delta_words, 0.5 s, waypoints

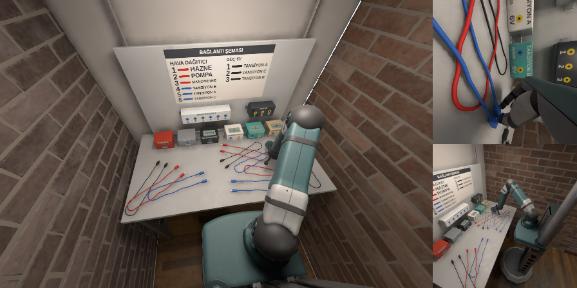R 397 789 608, 62 75 22, -33 0 94, 2, tips 8 34 124, 16 59 126, 6 44 74. Base. Head -7 50. Camera 811, 0 77 64, 100 0 0

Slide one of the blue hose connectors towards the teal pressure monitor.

R left 5 down 2 away 2 tipaway 0 close 2t508513498i502487497m500500499
